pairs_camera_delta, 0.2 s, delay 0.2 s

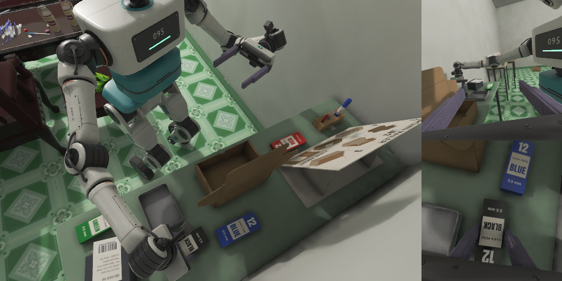R -79 337 693, 20 36 91, 54 73 -41, 57. L 69 -235 764, -73 60 -32, -68 -64 35, 128. Base. Camera 792, 5 -52 -86

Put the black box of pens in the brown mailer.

R: position x=-33 y=-60 z=-18 rotation rx=-0.1 ry=+0.3 rz=+0.4 grip=-3 | L: position x=+0 y=+0 z=+0
